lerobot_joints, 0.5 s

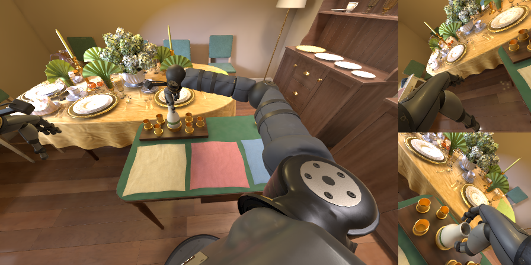R joints 86 50 -81 90 -123 74 -123, 655 -291 966, 1 2 -100, 97 -25 0, 52, tips 15 13 124, 23 80 126, 6 80 125, -10 40 65, -21 40 59. L joints -55 147 51 90 96 -43 41, 641 160 1023, 0 0 -100, -97 26 0, 96, tips 15 12 123, 21 -106 124, 4 -106 125, -13 -107 122, -28 -104 102. Torso joints 641. Base. Head -38 45. Camera 114 -50 1355, 56 -43 -71, -61 -79 0
{"right_j1.pos": 86.2, "right_j2.pos": 49.7, "right_j3.pos": -81.0, "right_j4.pos": 89.6, "right_j5.pos": -122.6, "right_j6.pos": 73.7, "right_j7.pos": -122.9, "right_grip.pos": 54, "right_thumb_x.pos": 15.2, "right_thumb_y.pos": 13.0, "right_thumb_z.pos": 124.4, "right_index_x.pos": 23.4, "right_index_y.pos": 79.8, "right_index_z.pos": 125.5, "right_middle_x.pos": 6.2, "right_middle_y.pos": 80.2, "right_middle_z.pos": 125.2, "right_ring_x.pos": -10.1, "right_ring_y.pos": 40.4, "right_ring_z.pos": 65.3, "right_little_x.pos": -21.3, "right_little_y.pos": 39.8, "right_little_z.pos": 58.9, "left_j1.pos": -55.3, "left_j2.pos": 146.6, "left_j3.pos": 51.2, "left_j4.pos": 90.1, "left_j5.pos": 95.8, "left_j6.pos": -43.1, "left_j7.pos": 40.7, "left_grip.pos": 100, "left_thumb_x.pos": 15.0, "left_thumb_y.pos": 12.0, "left_thumb_z.pos": 123.1, "left_index_x.pos": 21.1, "left_index_y.pos": -105.7, "left_index_z.pos": 124.2, "left_middle_x.pos": 4.0, "left_middle_y.pos": -106.2, "left_middle_z.pos": 125.3, "left_ring_x.pos": -12.6, "left_ring_y.pos": -106.9, "left_ring_z.pos": 121.5, "left_little_x.pos": -28.1, "left_little_y.pos": -104.4, "left_little_z.pos": 102.2, "t1.pos": 640.8, "forward.pos": 0.0, "left.pos": 0.0, "turn_left.pos": 0.0, "pan.pos": -37.9, "tilt.pos": 45.0}

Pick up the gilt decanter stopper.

{"right_j1.pos": 88.8, "right_j2.pos": 49.5, "right_j3.pos": -79.9, "right_j4.pos": 89.3, "right_j5.pos": -120.6, "right_j6.pos": 76.4, "right_j7.pos": -124.4, "right_grip.pos": 41, "right_thumb_x.pos": 15.2, "right_thumb_y.pos": 19.9, "right_thumb_z.pos": 123.9, "right_index_x.pos": 23.4, "right_index_y.pos": 76.1, "right_index_z.pos": 125.0, "right_middle_x.pos": 6.2, "right_middle_y.pos": 76.4, "right_middle_z.pos": 124.8, "right_ring_x.pos": -10.2, "right_ring_y.pos": 40.2, "right_ring_z.pos": 65.5, "right_little_x.pos": -21.1, "right_little_y.pos": 39.3, "right_little_z.pos": 59.4, "left_j1.pos": -55.2, "left_j2.pos": 146.6, "left_j3.pos": 51.2, "left_j4.pos": 90.2, "left_j5.pos": 95.8, "left_j6.pos": -43.1, "left_j7.pos": 40.8, "left_grip.pos": 100, "left_thumb_x.pos": 15.0, "left_thumb_y.pos": 11.9, "left_thumb_z.pos": 123.1, "left_index_x.pos": 21.1, "left_index_y.pos": -105.6, "left_index_z.pos": 124.2, "left_middle_x.pos": 3.9, "left_middle_y.pos": -106.2, "left_middle_z.pos": 125.3, "left_ring_x.pos": -12.6, "left_ring_y.pos": -106.9, "left_ring_z.pos": 121.5, "left_little_x.pos": -28.2, "left_little_y.pos": -104.4, "left_little_z.pos": 102.2, "t1.pos": 640.8, "forward.pos": 0.1, "left.pos": 0.0, "turn_left.pos": 0.0, "pan.pos": -38.0, "tilt.pos": 45.0}
